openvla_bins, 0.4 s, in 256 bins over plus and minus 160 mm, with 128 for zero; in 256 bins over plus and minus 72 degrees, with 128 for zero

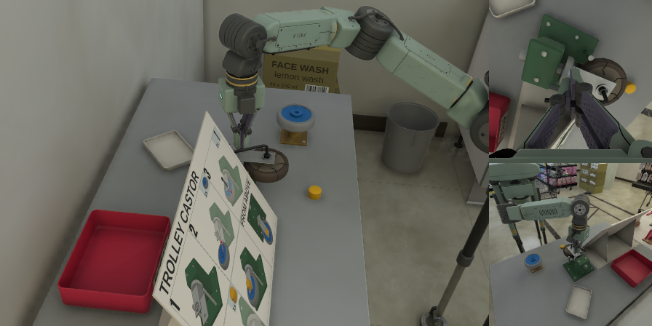R -10 -48 1161, -3 78 63, 96 -16 23, 0. Base. Camera 1653, 3 -77 -63

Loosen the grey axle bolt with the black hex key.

129 135 121 128 129 129 1 128 128 128
